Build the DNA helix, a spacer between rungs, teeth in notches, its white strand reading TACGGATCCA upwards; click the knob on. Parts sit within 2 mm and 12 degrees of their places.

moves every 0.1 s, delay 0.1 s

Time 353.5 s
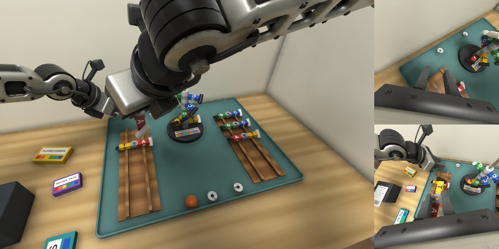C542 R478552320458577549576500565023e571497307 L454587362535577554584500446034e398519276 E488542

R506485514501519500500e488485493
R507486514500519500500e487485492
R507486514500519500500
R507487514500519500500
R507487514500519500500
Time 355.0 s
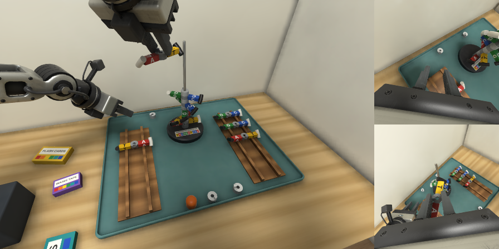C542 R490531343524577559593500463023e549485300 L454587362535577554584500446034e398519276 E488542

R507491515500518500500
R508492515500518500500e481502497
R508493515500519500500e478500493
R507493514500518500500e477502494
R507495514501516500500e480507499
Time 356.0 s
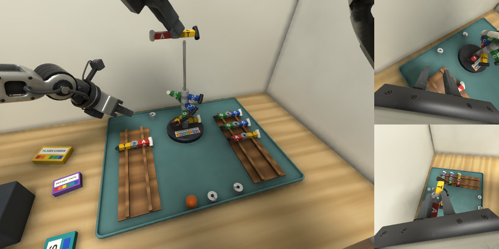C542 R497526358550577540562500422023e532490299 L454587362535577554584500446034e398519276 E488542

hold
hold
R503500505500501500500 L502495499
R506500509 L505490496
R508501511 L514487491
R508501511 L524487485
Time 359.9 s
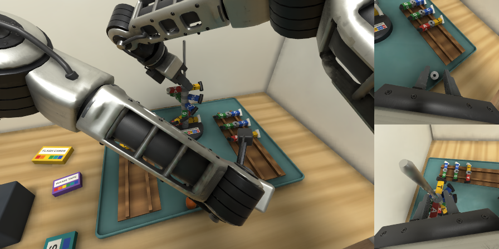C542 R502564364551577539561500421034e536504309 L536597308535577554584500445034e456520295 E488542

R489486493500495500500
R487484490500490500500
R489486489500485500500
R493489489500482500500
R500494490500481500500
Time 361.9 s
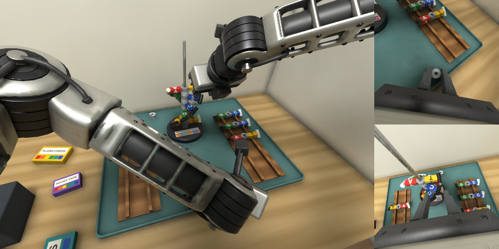C542 R514566354478577560594500534034e590500301 L536604308535577554584500445022e455529296 E488542

R512508499500481500500e531524490 L500494500
R513509498500481500500e527524489 L500487500
R513509499500481500500 L500474501500502500500
R512509498500481500500 L499463502500504500500
R512509498500480500500 L497454506500506500500e482468495
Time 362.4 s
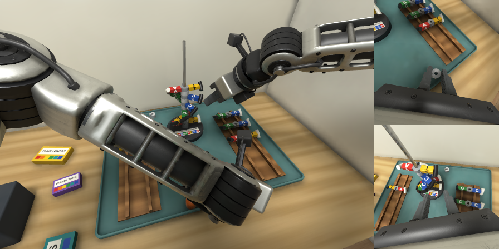C542 R521570354458577549576500565034e606512295 L536596308536577553583500444022e454525296 E488542

R513509498500480500500 L496451510500508500500e477467493
R513509498500480500500 L494451515500508500500e474469491
R513510498501480500500 L491452519500508500500e472474490
R513509498501481500500 L490454522500508500500e473478489
R513510497500481499500 L489456524500508500500
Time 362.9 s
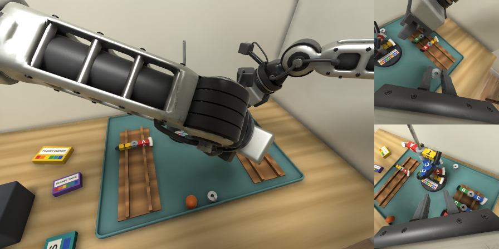C542 R528575353443576531548500588034e613520290 L533570315543577547574500432022e441509292 E488542

R513509497500480499500 L487458527500509500500
R513510498500480500500 L485460529500509500500
R513510498500480500500 L485462531500508500500
R513510497501480500500 L484464532500508500500
R513510497501480500500 L483465534500508500500
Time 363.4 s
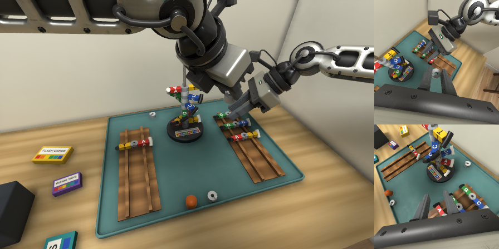C542 R535580351436577508514501599034e614526290 L525547331550577540563500422022e429504288 E488542

R513511498500481500500 L482467536501509500500
R514511498500481500500 L482470537501509500500
R514512497500480500500 L481473538500508501500
R514512498500480500500e489502511 L481475540501508501500
R513512498500482499500 L480478540501508500500
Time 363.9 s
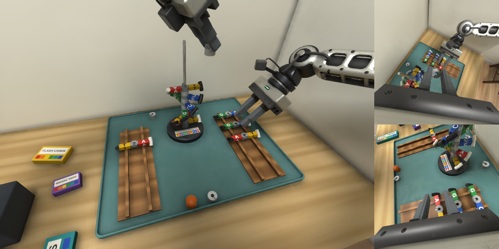C542 R543586350437576485477500597034e611530295 L516530351556577531550499413022e430508290 E488542

R511511498500484499500 L481485537501506500500
R509511499500487500500 L484492531501504500500
R507511499500491500500 L489498523501502500500
R505510500 L493501515500501500500
R503506500500499500500 L496500507
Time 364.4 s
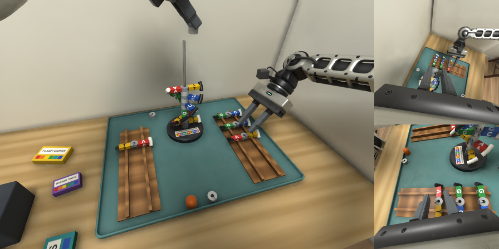C542 R548593349443576470455500589034e606532300 L508525367559576526541500409022e444509292 E488542

hold
hold
hold
L502502496
L506503489
L510507480
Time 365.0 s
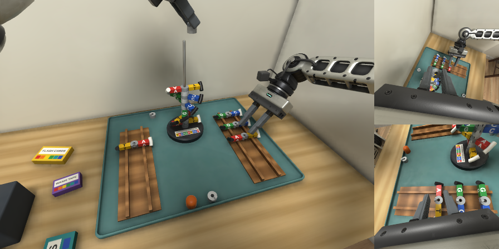C542 R548594349443576470454500589034e605533300 L507525367559577526541500409022e446509292 E488542

L514511472
L517517465
L519521461
L519525460500500500500
L518528462500499500500
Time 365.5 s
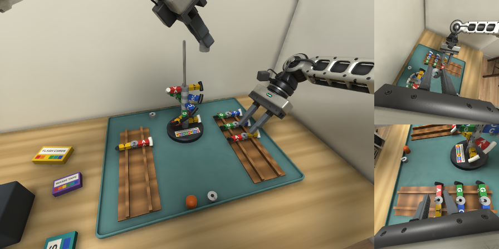C542 R549593349443576470455500589034e606533300 L515532352559576527542500409022e431511291 E488542

L517530464499497500500
L517532466499495501500e495495497
L516534468500493501500
L515535470500492500500
L514537471499492500500
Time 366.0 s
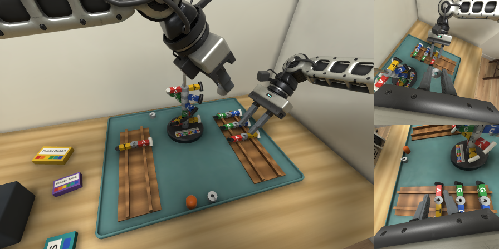C542 R548594349443576470455500589034e605533300 L524549333556577532549501413022e426511289 E488542

L513538473499492500500
L513539474499492500500
L512541475500492500500
L511542477500492501500
L510543479499492500500
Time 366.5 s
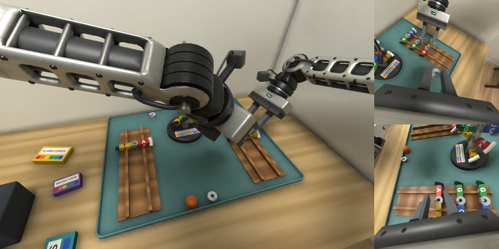C542 R548594349443576470455500589034e605533300 L531571318551577539561500421022e433511292 E488542

L509543482499492500500
L507543484500493500500e523525507
L506538488500494500500e520524505
L504531492500496500500
L501521496500497500500
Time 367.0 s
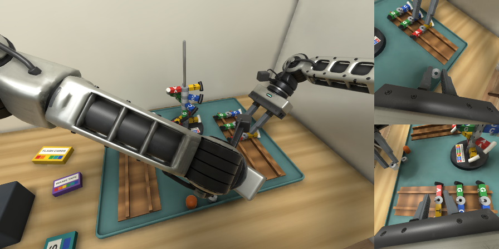C542 R548594349443576470455500589034e605533300 L536593308545578545571500429022e445524296 E488542

L500514499
L500510500
L500508500
L500507500
L500507500
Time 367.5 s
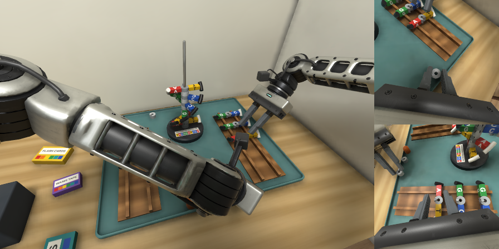C542 R548594349443576470455500589034e605533300 L536601307543577546573500431022e447531296 E488542

L500506500
L500504500
hold
L500500500500500500512
hold
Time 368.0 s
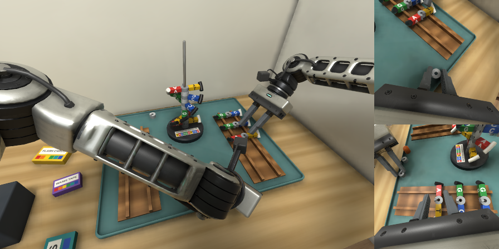C542 R549594349443576470455500589034e605533300 L536604307544577546573500431022e447533296 E488542

hold
hold
hold
L500501501500495500500
L500501502501490500500e510503500
L501500501501488499500
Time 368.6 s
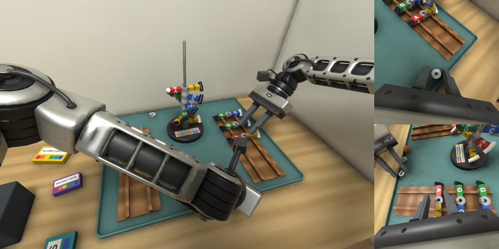C542 R549594349443576470455500589034e606533300 L536604308541577548576500435034e448534296 E488542

L500500501501488499500
hold
L500500500500498500500
hold
L500500500500500500466
hold
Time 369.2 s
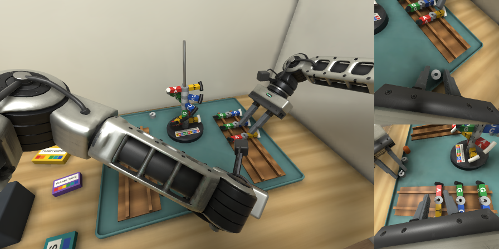C542 R548593349443576470455500589034e605533300 L536604308535577554584500445034e452536296 E488542

hold
hold
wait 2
L500498500
L500495500
L500489500
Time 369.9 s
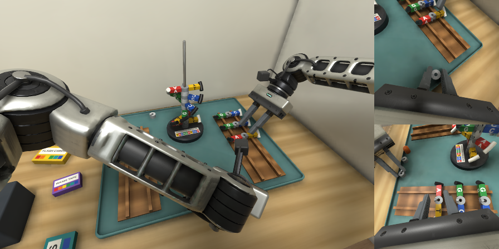C542 R548594349443576470455500589034e605533300 L536603308535577554584500445023e452535296 E488542

L500484500
L500485500
L500492500
hold
hold
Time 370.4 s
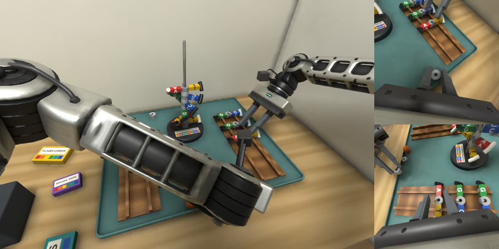C542 R549594349443576470455500589034e605533300 L536597308535577554584500445023e451532296 E488542

hold
L500497500
L500493500
hold
L500498500
hold
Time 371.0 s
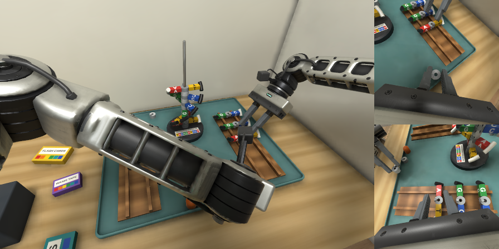C542 R548594349443576470455500589034e605533300 L536596308535577554584500445023e451531296 E488542

hold
L500494501500501500500e498492500
L499487503500502500500
L497476508500504500500
L494467514500506500500
L491460520500508500500
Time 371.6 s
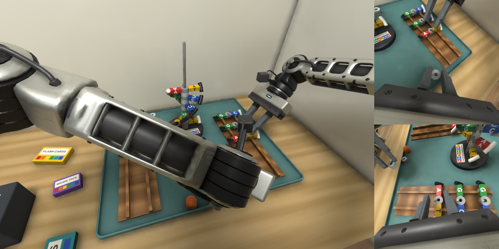C542 R548594349443576470455500589034e605533300 L535589310538576552581500442023e448527296 E488542

L489457523500509500500
L487457526500509500500e473476491
L487458528500508500500e475479490
L486459529500508500500
L485460530500509500500
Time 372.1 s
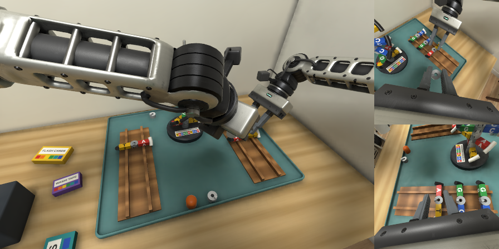C542 R548593349443576470455500589034e605533300 L529565324545577546571500430023e434514292 E488542

L485461530500509500500
L485462531500509500500
L485464532500509500500
L484465533501509500500
L483465533501509500500
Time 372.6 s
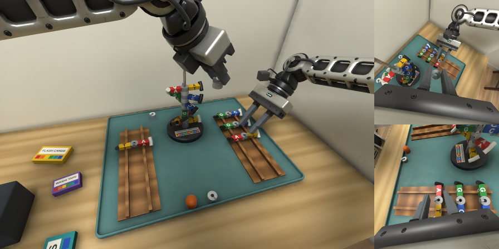C542 R549593349443576470455500589034e606533300 L520542343553576537557499418023e427512290 E488542

L483466534500509501500
L483469536500509501500
L483472537501508500500
L483478534501506500500
L485486529501505500500
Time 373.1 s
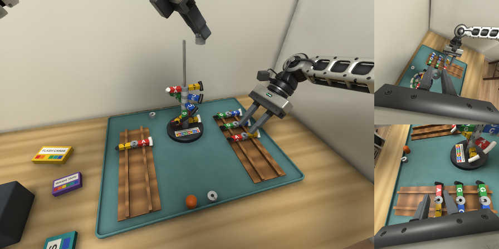C542 R549593349443576470455500589034e606533300 L511527360558577528545499411023e435511292 E488542

L489494522
L492499515
hold
hold
hold
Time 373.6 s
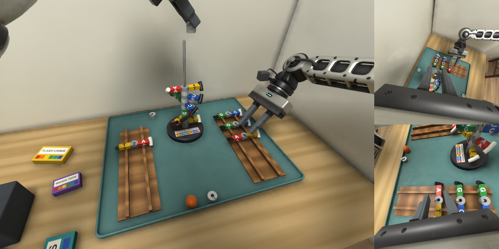C542 R548593349443576470455500589034e606533300 L507525368559576527542500409023e447510292 E488542

R500508500 L494501496500501500500
R500515500501499500500 L488502492
R500516500 L488503493
R500512500 L492504494
R501509500 L497505497
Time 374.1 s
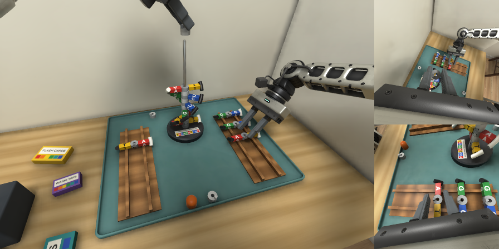C542 R549599349443577470454500589034e605535301 L503526365559576526541500409023e440511292 E488542

R500505500 L499506499
R500503500 L501507500
R500501500500500500466 L500508500
L499511500
L500515500
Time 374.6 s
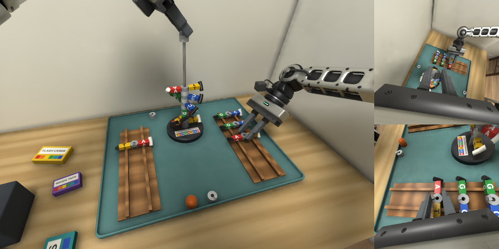C542 R549601349443577471454499589023e604536301 L503530365559576526541500409023e435514293 E488542

L500521500
R500499500 L500528501
R500496500 L499534500
R500492500 L499538500
R500486500 L500536500
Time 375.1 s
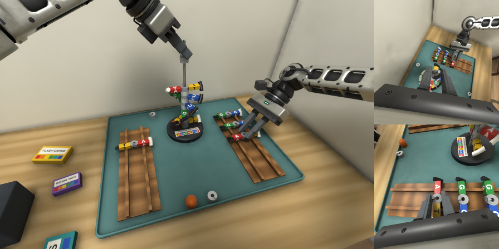C542 R549600349443577471454499589023e605536301 L503544365559576526541500409023e431520293 E488542

R500482500 L500531500
R500484500 L500524500
R501489500 L500518500
L500512500
L500509500
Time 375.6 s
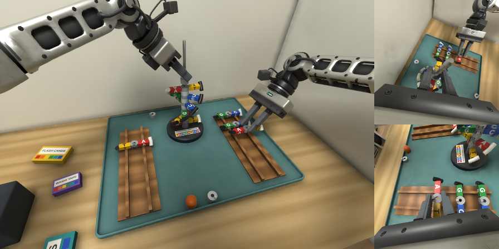C542 R549592349443577471454499589023e606533300 L503558365559576526541500409023e428528294 E488542

R499500500 L500505500
L500503500
hold
hold
hold
R500498500500502500500e501496499 L500500500500500500512
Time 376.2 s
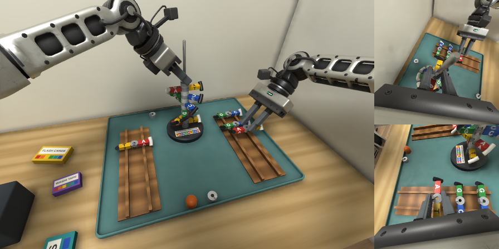C542 R549592349443577471454500589023e606533300 L503560365559576526541500409023e427530294 E488542

R499495501500505500500 L499500500
R498489502500509500500 L495497498
R495485502499513500500 L490494496
R493481502500516500500 L481488493500496500500
R492480503500518500500 L474486492500492500500
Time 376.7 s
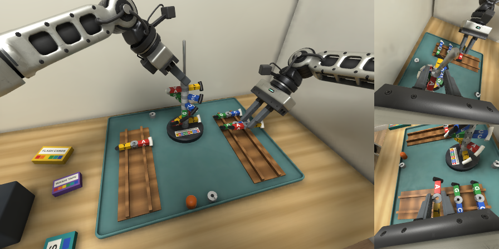C542 R547588350440577478466500594023e609531297 L501559364559577526541500409035e425529293 E488542

R491480503500519500500 L470491497500489500500
R490480503500519500500 L470501504500487500500
R490481503500518500500 L471511512500485500500
R490481503500518500500 L473519517500483500500
R490481503500519500500 L476526520500482500500
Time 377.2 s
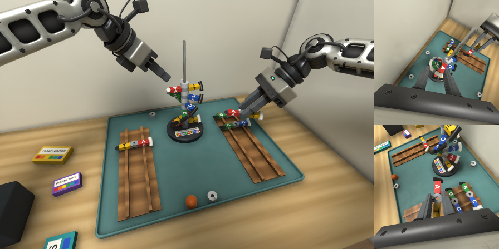C542 R542577351436577502503500600023e615527289 L484558365551576540562500422035e412528287 E488542

R490481503500519501500e505490491 L480529521500481500500
R489481503500518501500 L483531521500481500500e503504502
R489481503500518500500 L486532520500482500500
R490482503499519500500 L488532519500482500500
R490482503499519500500 L490534517500482500500
